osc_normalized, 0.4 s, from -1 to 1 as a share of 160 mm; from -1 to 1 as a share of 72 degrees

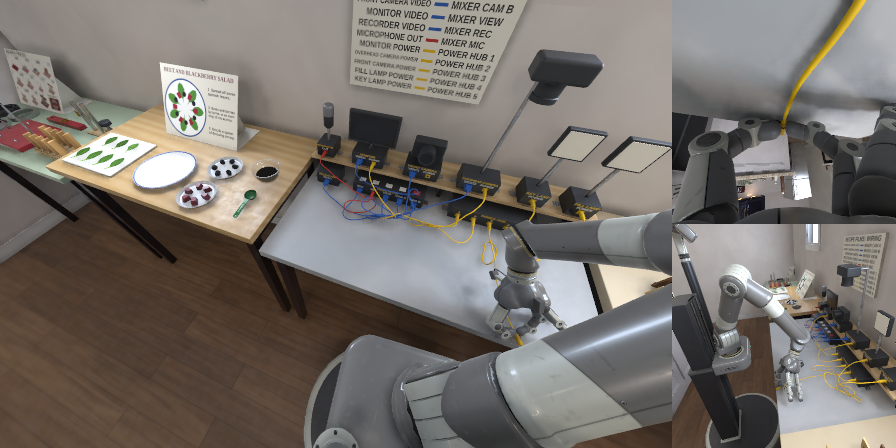R 301 -256 8, -50 -30 -81, 39 -92 10, 4, tips 0 -16 157, 30 123 159, 0 12 160, -30 119 162. Base. Head 16 52. Camera 12 178 701, 59 17 -79, 28 -96 0

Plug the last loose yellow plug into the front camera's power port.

[0.001, -0.003, 0.152, 0.000, 0.000, 0.000, 1.00, 0.000, 0.022, -0.014, 0.000, -0.029, 0.022, 0.000, -0.018, -0.007, 0.000, -0.032, 0.023, 0.000, 0.000, 0.000, 0.000, 0.000]
